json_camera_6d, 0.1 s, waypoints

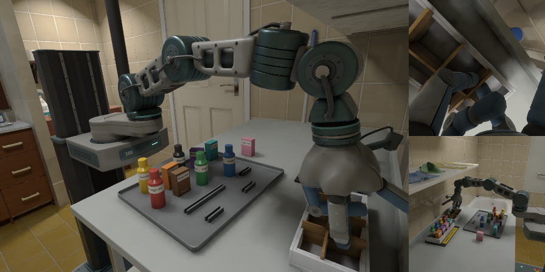R 223 158 346, 21 95 22, -56 30 -77, 0, tips 0 -9 157, 126 0 136, 0 10 157, 24 0 99. Base. Camera 315, -6 -95 -30
{"arm": {"position": [0.223, 0.158, 0.346], "rotation": [0.803, -0.038, -0.595, -0.558, 0.301, -0.773], "gripper": 0.000, "thumb": [0.000, -0.009, 0.157], "index": [0.126, 0.000, 0.136], "middle": [0.000, 0.010, 0.157], "ring": [0.024, 0.000, 0.099]}, "base": [0.000, 0.000, 0.000]}

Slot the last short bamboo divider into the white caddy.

{"arm": {"position": [0.223, 0.159, 0.346], "rotation": [0.803, -0.038, -0.595, -0.558, 0.300, -0.773], "gripper": 0.000, "thumb": [0.000, -0.006, 0.156], "index": [0.127, 0.000, 0.135], "middle": [0.000, 0.004, 0.154], "ring": [0.024, 0.000, 0.099]}, "base": [0.000, 0.000, -0.001]}
